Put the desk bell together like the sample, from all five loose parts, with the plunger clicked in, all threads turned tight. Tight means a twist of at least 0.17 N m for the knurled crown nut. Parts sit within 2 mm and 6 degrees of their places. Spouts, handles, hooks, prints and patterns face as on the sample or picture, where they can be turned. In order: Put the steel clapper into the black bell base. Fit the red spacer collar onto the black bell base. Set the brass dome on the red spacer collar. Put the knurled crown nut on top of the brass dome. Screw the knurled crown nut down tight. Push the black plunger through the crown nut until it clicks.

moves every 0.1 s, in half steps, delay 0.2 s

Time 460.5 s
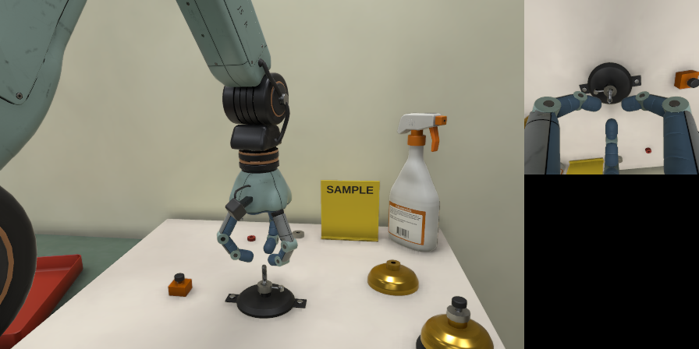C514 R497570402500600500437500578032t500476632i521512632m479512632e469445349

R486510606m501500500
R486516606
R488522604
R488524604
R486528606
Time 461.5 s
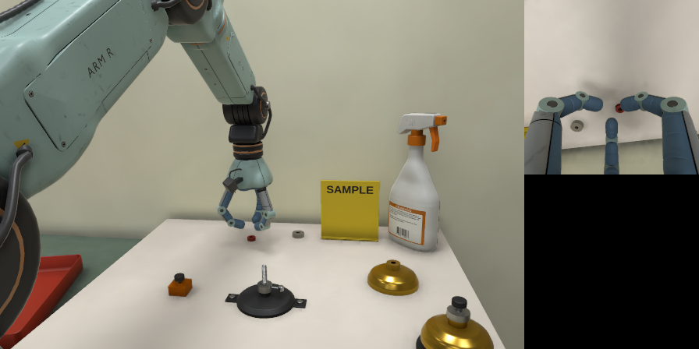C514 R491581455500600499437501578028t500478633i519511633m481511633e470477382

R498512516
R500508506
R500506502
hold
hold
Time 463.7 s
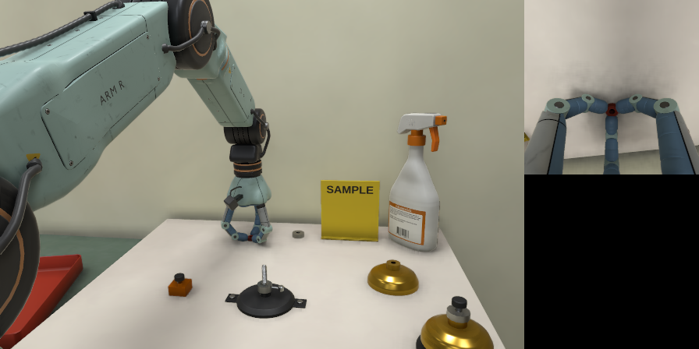C514 R490590460500600500437500578014t500485632i513508632m487507633e470485386

R502466472i494497496m506497496
R506458448t500503498
R510456426
R512460410
R512466402
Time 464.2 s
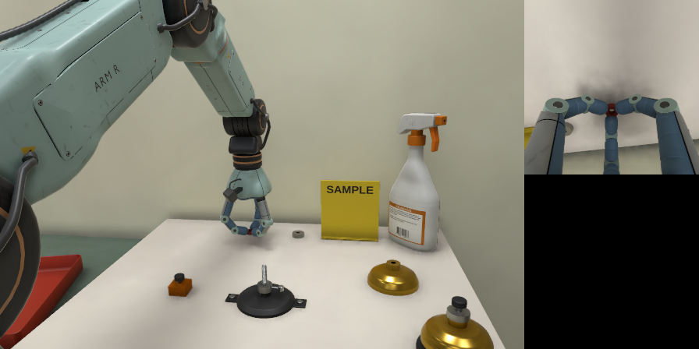C514 R491583452500600500437500578013t500485631i513507631m488507632e470472379

R512468400
R512470398
R512472398
R514474398
R514476400
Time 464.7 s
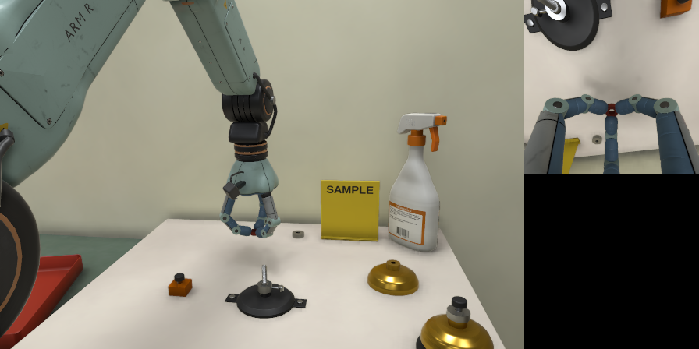C514 R494574425500600501437500578013t500485631i513507631m488507632e470453361

R510482410
R510488420
R508496442
R504500464
R502504482
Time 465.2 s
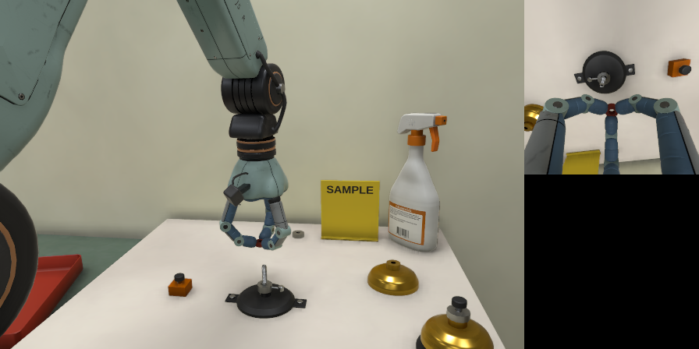C514 R497569401500600501437500578013t500485631i513507631m488507632e468443347

R502506492
hold
hold
hold
hold
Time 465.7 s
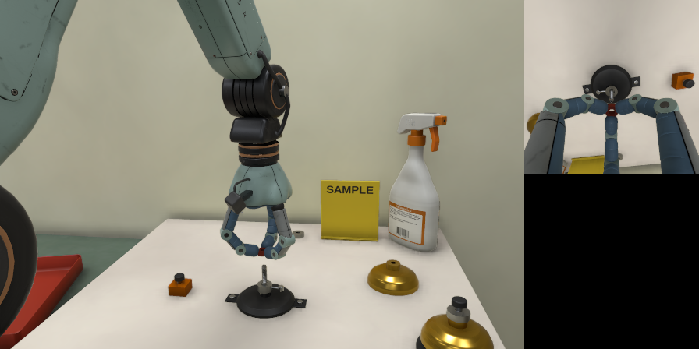C514 R497570397500600500437500578013t500485631i513507631m488507632e468443346

hold
R500502500
R500508500
R500510498
R500512498
R500512498
R500512500
R500510500
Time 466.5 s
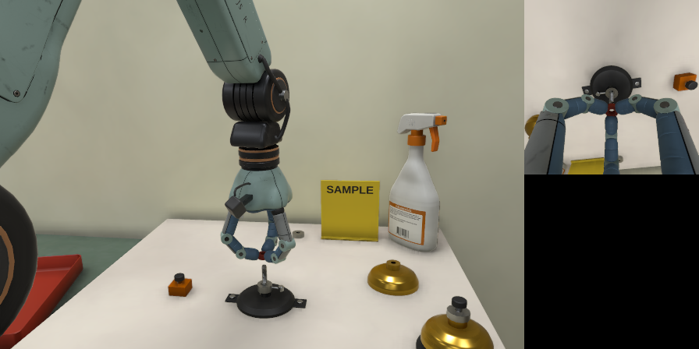C514 R497572397500600500437500578013t500485631i513507631m488507632e469444347

R500510500
R500510500
R500512500
R500512500
R500510500
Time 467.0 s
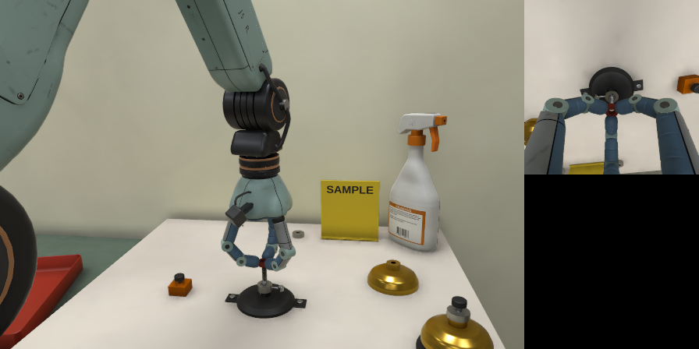C514 R497575397500600500437500578013t500485631i513507631m488507632e470445349

R500510500
R500510500
R500512500
R500512500
R500510500
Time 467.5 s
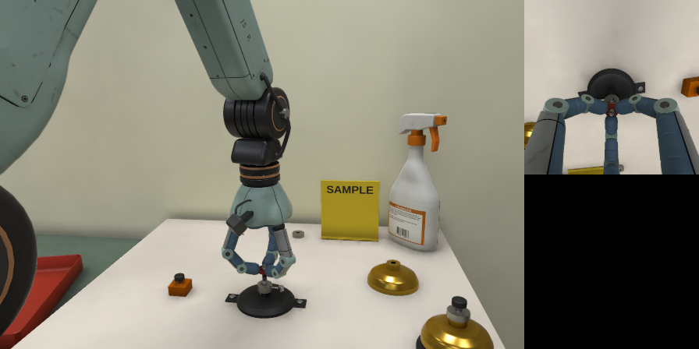C514 R497578397500600500437500578013t500485631i513507631m488507632e471446351

R500510500
R500510500
R500512500
hold
R500504500
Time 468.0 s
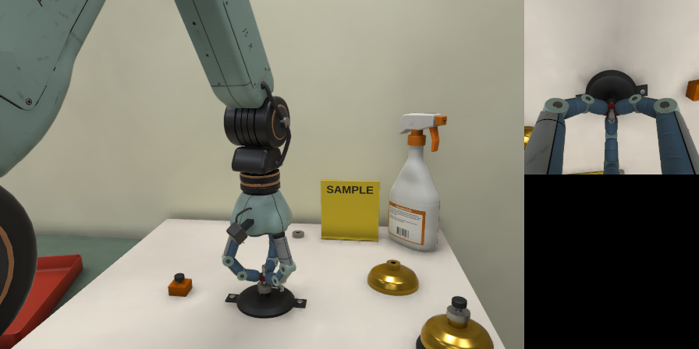C514 R497581397500600500437500578013t500485631i513507631m488507632e472448353

hold
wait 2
Rt500501499i497498498m504499498
R500496500t500500499i499500500m501500500
R500486500t500498500i502501500m498501500
R502474500t500496500i504502500m496502500
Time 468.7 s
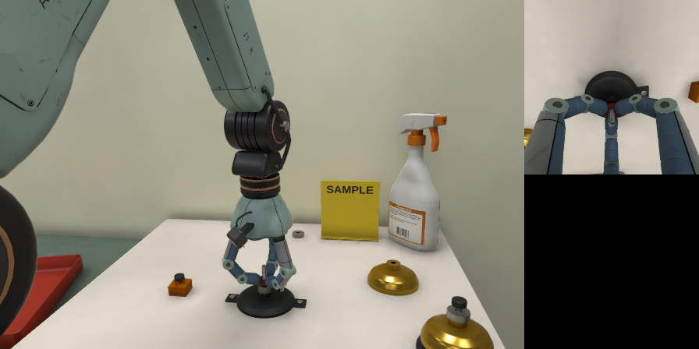C514 R497581397500600500437500578014t500484631i513507632m488507632e472448353

R504458502t500492501i507504500m492505500
R512446502i507504500
R536452506i505503501
R562468514
R586484520
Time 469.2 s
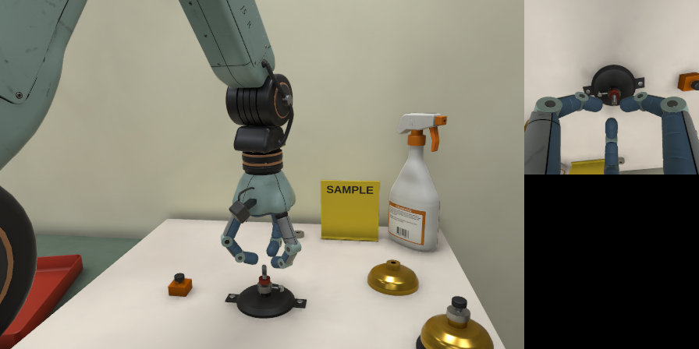C514 R501570397500600500437500578031t500477632i520511632m480512632e470444347

R598496522
R604506522
R604512520
R604516522
R602518522
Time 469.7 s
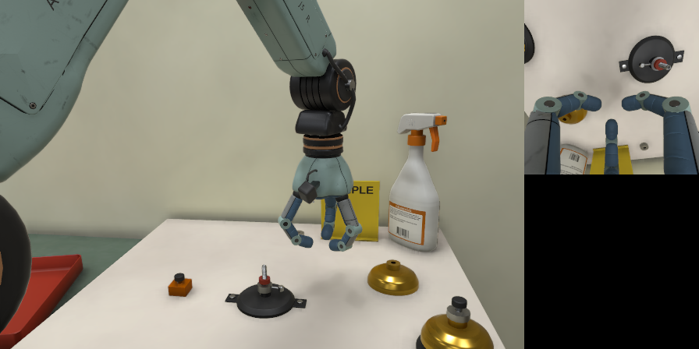C514 R527569403499600500437500578032t500476632i521512632m479512632e482452352

R592518520
R576518516
R554518510
R534516506
R516512504
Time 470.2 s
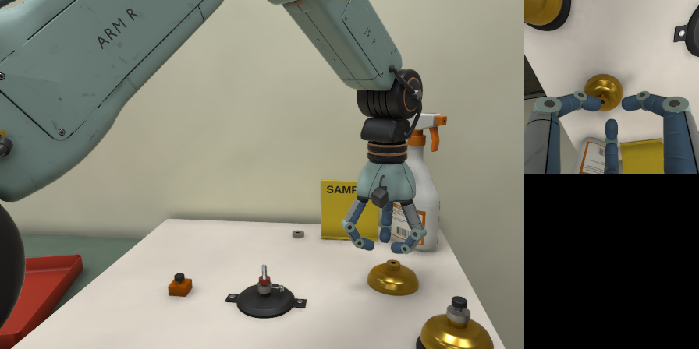C514 R549574408499600499437500578032t500476632i521512632m479512632e495466358

R506508502
hold
R500502500
hold
hold
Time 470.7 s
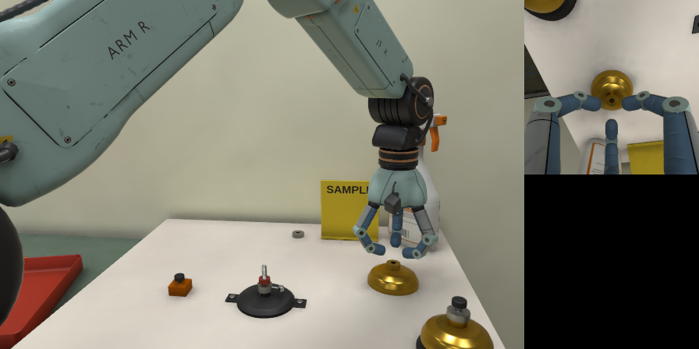C514 R552576408500600500437500578032t500476632i521512632m479512632e497468359

hold
R498510500
R498520502
R498526502
R500526500t500501500i499500500
R500520500t500503499i496498498m503498498
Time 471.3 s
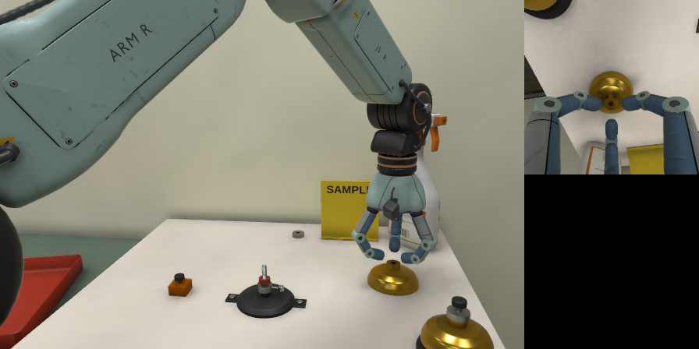C514 R551580408500600500437500578032t500476632i521512632m479512632e498469360

R500514500t500505500i496498500m504498500
R500510500t500504501i496498501
Rt500503501i497498501m503498501
R500502500t500503500i496498500m504498500
Rt500503500i496498500m504498500
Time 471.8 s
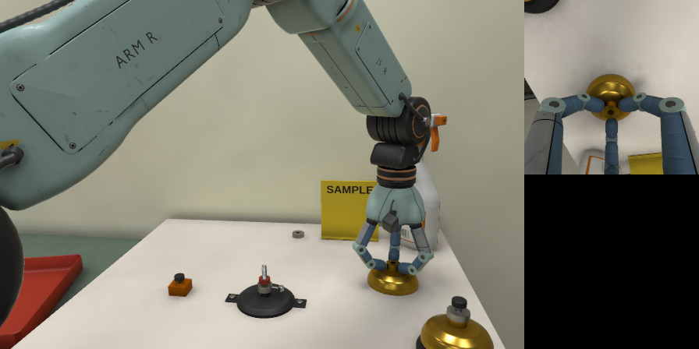C514 R551583408500600500437500578023t500481632i517510633m483510632e499471360

Rt500501500i499500500m501499500
Rt500502498i496498497m503498497
R500500500t500505496i492495494m508495494
R498490500t500507495i489493492m511494492
R494476498i490494493
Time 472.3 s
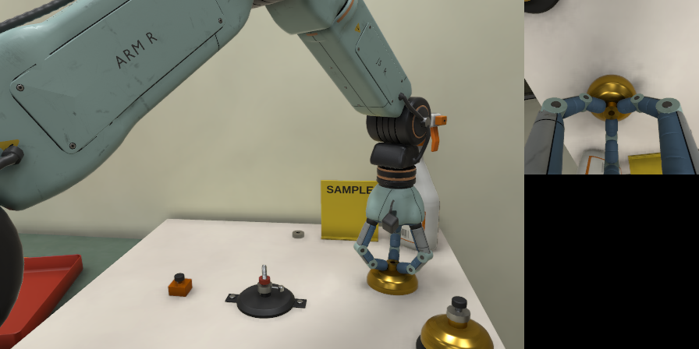C514 R551583408500600500437500578018t500483632i514508631m485508631e499471360

R472462494m509495494
R446452488
R424450484
R408452482
R400458478
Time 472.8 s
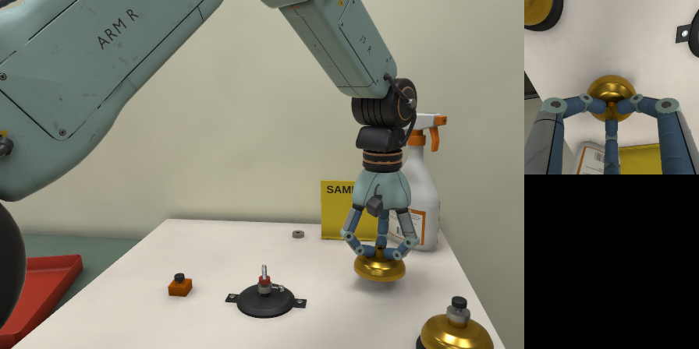C514 R541574406500600500437500578017t500483631i514508631m486508631e490460356

R396462478
R394466478
R396472478
R400482480
R408496482
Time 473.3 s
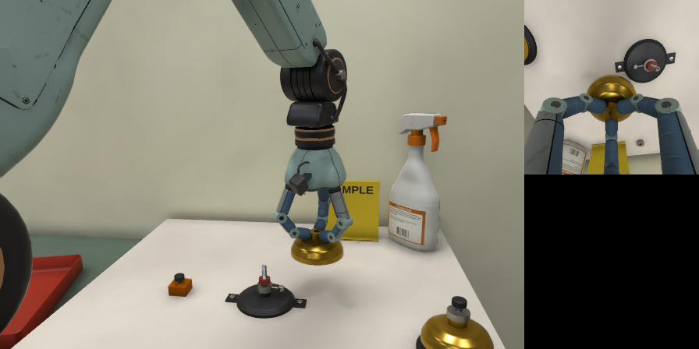C514 R513564400501600500437500578017t500483631i514508631m486508631e473445347

R430518486
R460536492
R482540496
R496534498
R500522500
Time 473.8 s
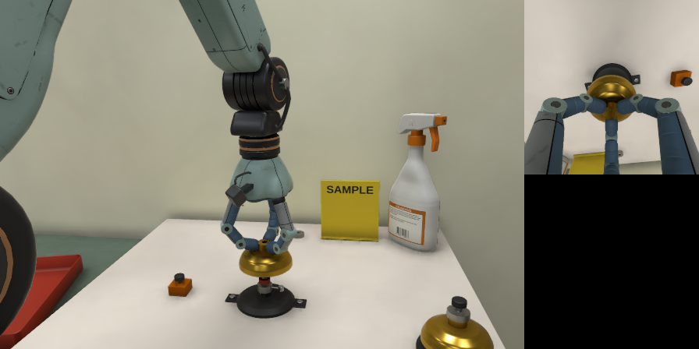C514 R497569397500600500437500578017t500483631i514508631m486508631e468443346

R500514500
hold
Ri491493493
hold
hold
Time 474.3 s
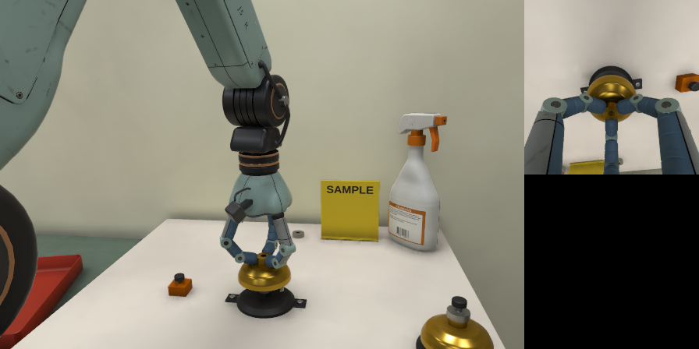C514 R497573397500600500437500578017t500483631i514508631m486508631e469444348

hold
R500502500t500510494i486491490m513493491
R500506500t500511493i485491489m514492490
R500510498
R500510498
R500510500
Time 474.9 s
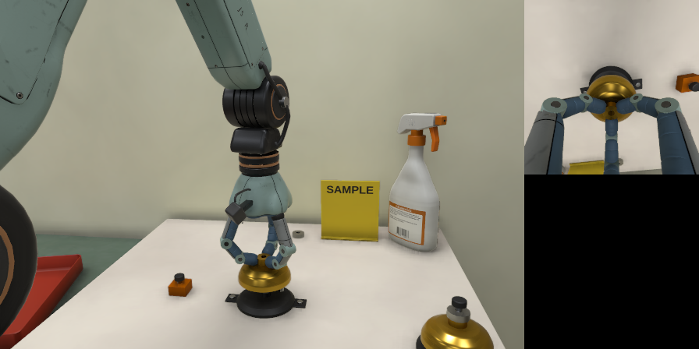C514 R497574397500600500437500578017t500483631i514508631m486508631e470445349

R500510500
R500510500
R500510500t500510494i486491490m513493491
R500510500
R500510500
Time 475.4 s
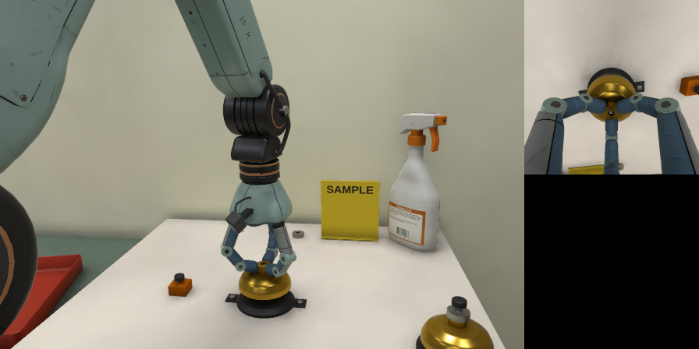C514 R497577397500600500437500578016t500483631i514508631m486508631e471446350

R500510500
R500510500t500509494i487492490m512493491
R500508500
Rm511493492
hold
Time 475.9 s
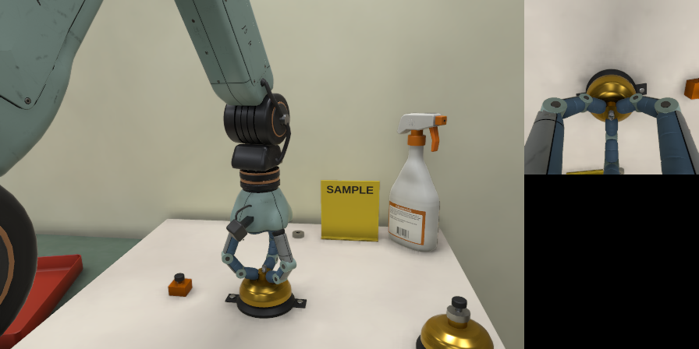C514 R497580397500600500437500578017t500483631i514508632m486508631e472447352

hold
R500502500t500505497i493496495m506496496
R500498500t500501500i499500500m501500500
R500488500t500498500i502501500m498501500
R500474502t500496500i504502500m497502500
R504456512t500491501i508504500m493504500
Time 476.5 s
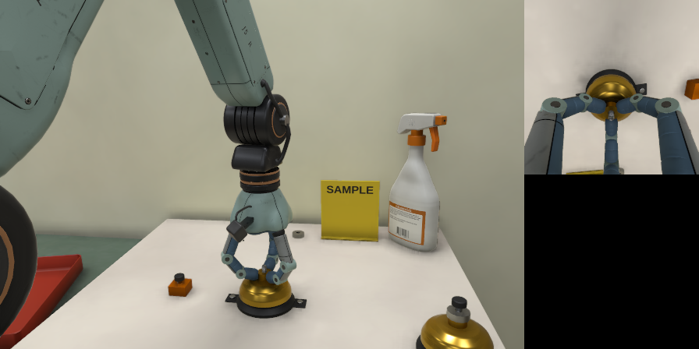C514 R497579397500600500437500578019t500482632i515508632m485508632e471447351

R508448526t500493500i507504500
R516452556500498500500i505503501m495503501
R522466584500496500500t500499500
R526478602500494500500
R528488608
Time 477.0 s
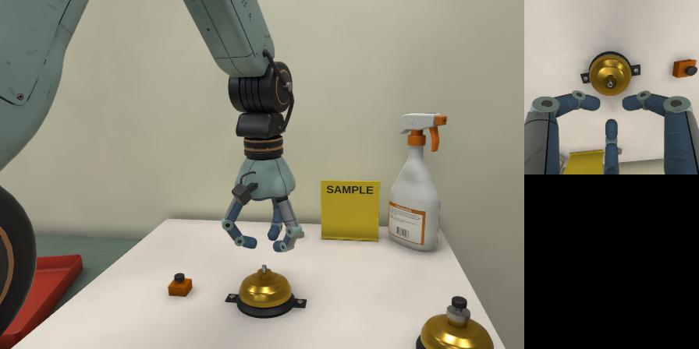C514 R501567408500600500436500577035t500474632i522512632m478512632e470446351

R530494608502496500500
R530498608502496500500
R530504606502496500500
R530512608502496500500
R528524606502496500500
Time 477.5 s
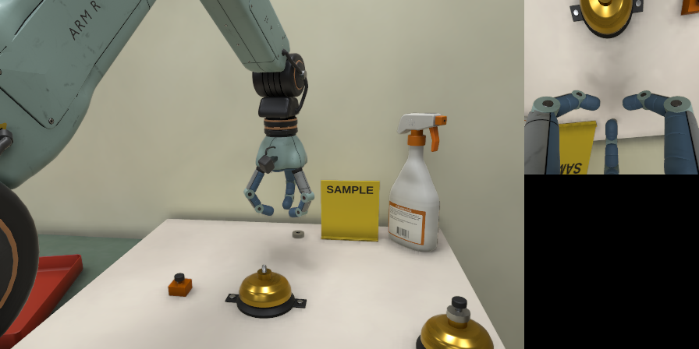C514 R509565437500600499433500574035t500474632i523512633m478513632e476462368

R526538598502496498500
R522554580502494498500
R516564558
R510556532502496500500
R504542514502496500500
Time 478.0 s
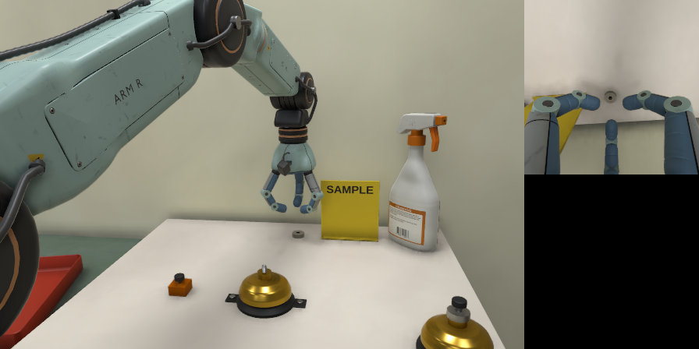C514 R515577461500600499430501571035t500474632i523512633m478513632e481490385

R502524504
R500514500502498500500
R500506500
hold
hold
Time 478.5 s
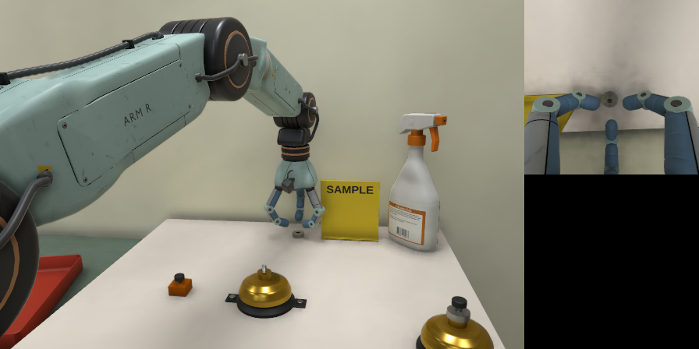C514 R515583462500600500428500570035t500474632i523512633m478513632e482496386

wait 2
R504510500
R504520500
R504524500
R502524500t500501500i499500500
R500520500t500504499i496498498m503498498
R500514500t500506500i496498500m504498500
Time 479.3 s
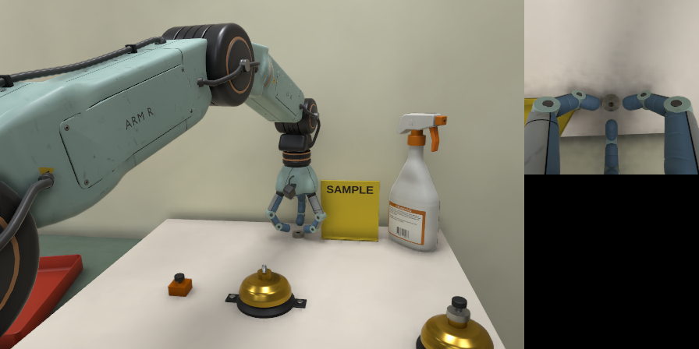C514 R516587462500600500428500570035t500474632i523512633m478513632e482499387

R500508500i496498500
R500504500i497498501m503498501
Rt500503500i496498500m504498500
Ri496498500m504498500
Rt500499500i499500500m501500500
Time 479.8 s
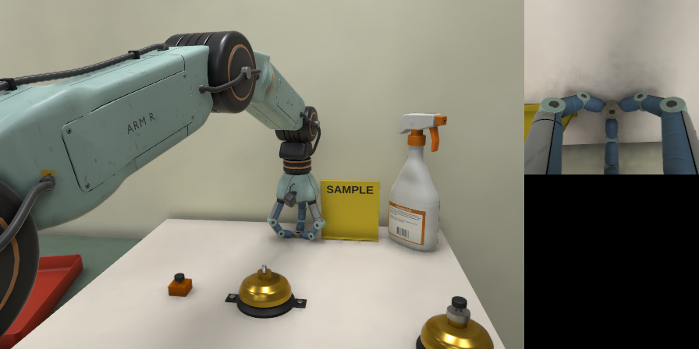C514 R516590462500600500428500570025t500480632i518510633m482510632e482500387

Rt500502498i495497497m504498497
R500500500500498500500t500505496i491495494m509495494
R500490498500488500500t500508495i489493492m511494492
R498476492500476498500
R492464470500462498500i490494493m509495494
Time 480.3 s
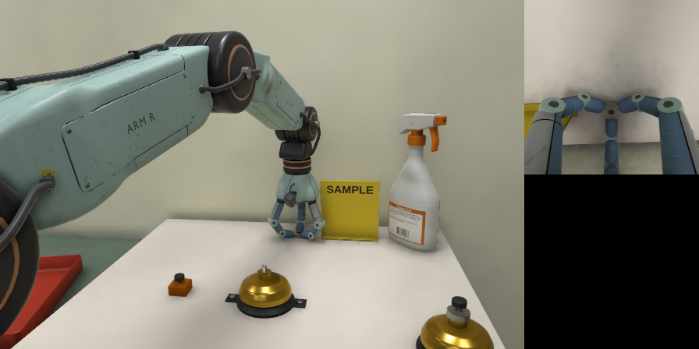C514 R516589462500600500426500567021t500481632i516509632m485509631e482499387

R484456444500452500500
R478454420500446500500
R472458404498446500500
R470462398498446500500
R470466398498446500500
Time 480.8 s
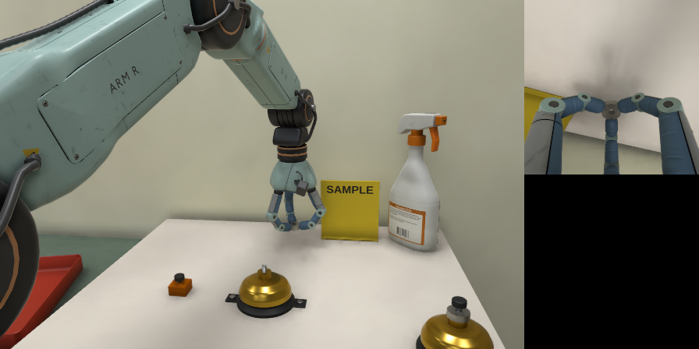C514 R511579446500600501404500529021t500481632i516509632m485509631e479474376

R470470396498446500500
R472472396498446500500
R470472394498444500500
R470474396498444500500
R472480402498446500500
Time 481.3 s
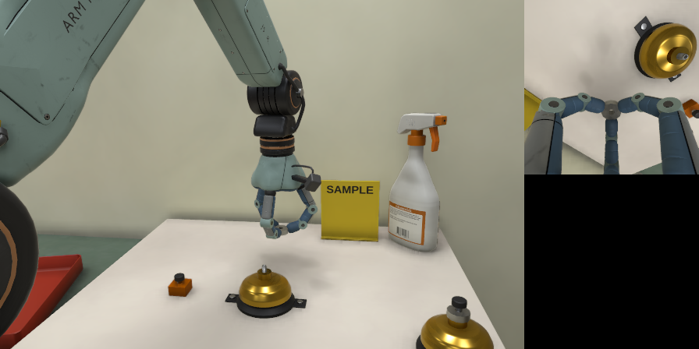C514 R503570418500600501402500478021t500481632i516509632m485509631e473452358

R476484412498446500500
R482492436498446500500
R488500458498446500500
R494504480498456500500
R498506492498470500500
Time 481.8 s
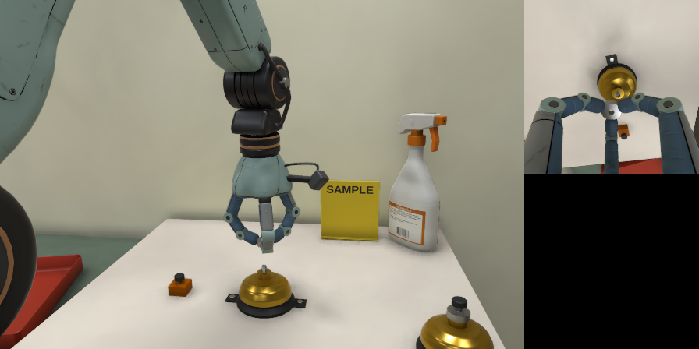C514 R497567398500600501425500433021t500481632i516509632m485509631e468442345

R500504496498484500500
hold
R500500500
Ri490493493m508494495
hold
hold
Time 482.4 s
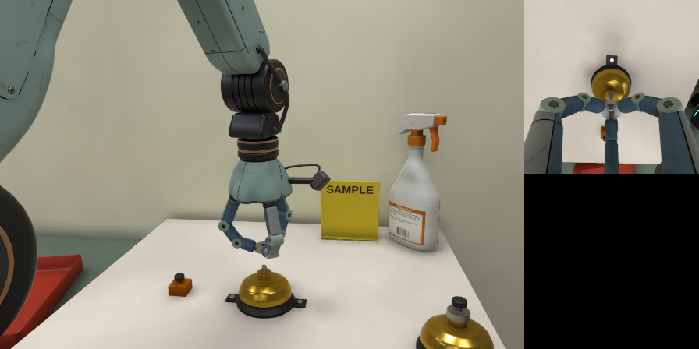C514 R497568396500600500436500423021t500481632i516509632m485509631e468442345

R500502500
R500506502
R500510502
R500512502
R500512500
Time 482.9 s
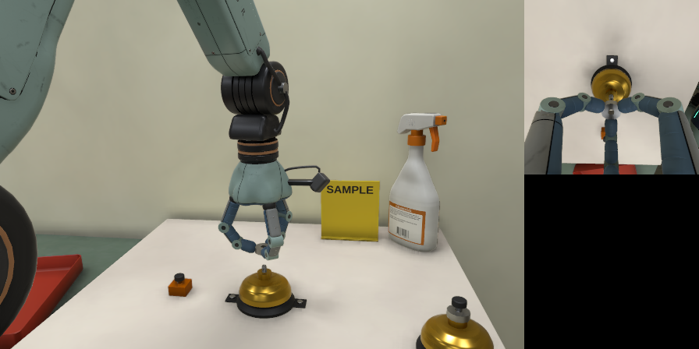C514 R497569397500600500436500423021t500481632i516509632m484508631e468443346

R500510500
R500510500
R500512500
R500512500
R500510500
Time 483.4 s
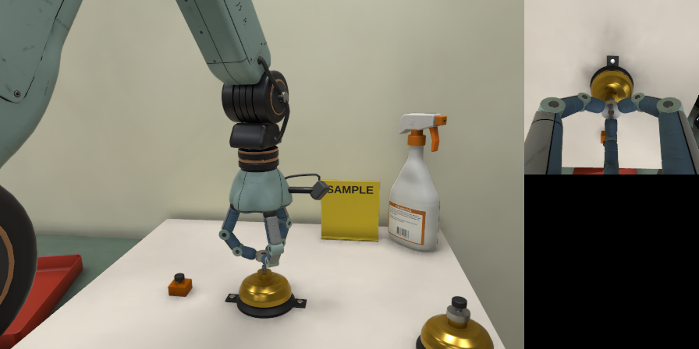C514 R497572397500600500436500423021t500481632i516509632m484508631e469444347

R500510500
R500510500
R500512500
R498512500
R500508500i491492492m508495495
